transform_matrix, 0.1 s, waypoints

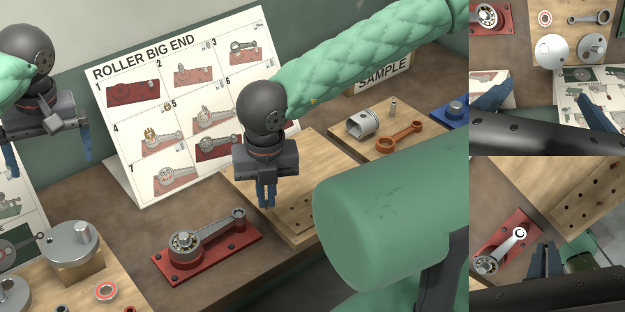R 535 86 954, 0 -1 -100, -24 -97 1, 6. L 631 432 1082, 2 4 -100, -2 100 4, 110. Camera -211 351 1743, 73 -21 -65, -31 -95 -5
right matrix: 0.971 -0.237 0.000 0.535 -0.237 -0.971 -0.008 0.086 0.002 0.007 -1.000 0.954; gripper: 0.006
left matrix: -1.000 -0.019 0.017 0.631 -0.019 0.999 0.045 0.432 -0.018 0.045 -0.999 1.082; gripper: 0.110

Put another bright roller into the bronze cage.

right matrix: 0.971 -0.237 0.006 0.525 -0.237 -0.971 -0.003 0.139 0.006 0.002 -1.000 0.958; gripper: 0.000
left matrix: -1.000 -0.019 0.017 0.627 -0.019 0.999 0.049 0.432 -0.018 0.048 -0.999 1.083
